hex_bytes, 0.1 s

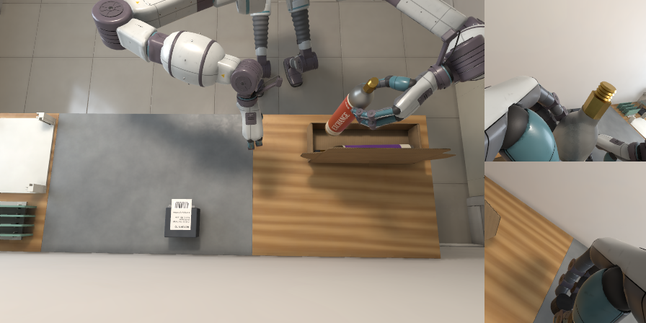R 17 1057 302, 0 100 1, 2 1 -100, 16, tips 21 40 153, 34 79 155, 9 73 153. L 306 786 320, -79 57 23, 28 0 96, 53, tips 21 -21 153, 33 -94 155, 8 -93 154. Base. Camera 1234, -2 98 19, 100 2 0

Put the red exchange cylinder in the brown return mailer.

800800800800800800FE6800800800800800800800800800800800800800800800AE58008008008008008008008008007B48AB843
